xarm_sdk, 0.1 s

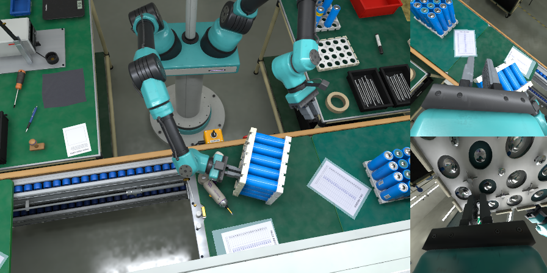R 775 110 989, 35 94 0, -93 35 11, 9. L 652 353 1216, 68 48 -55, 58 -82 1, 20. Camera 1180 -141 2257, -41 10 -91, 10 99 7
right.set_servo_cartesian([774.7, 110.1, 988.6, 88.2, 83.8, 157.8])
right.set_gripper_position(78)
left.set_servo_cartesian([652.5, 353.2, 1215.8, 179.0, -56.4, 36.2])
left.set_gripper_position(182)

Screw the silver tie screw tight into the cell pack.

right.set_servo_cartesian([775.7, 110.1, 988.6, 89.8, 58.2, 159.4])
right.set_gripper_position(60)
left.set_servo_cartesian([652.7, 353.1, 1215.7, 179.0, -56.4, 36.2])
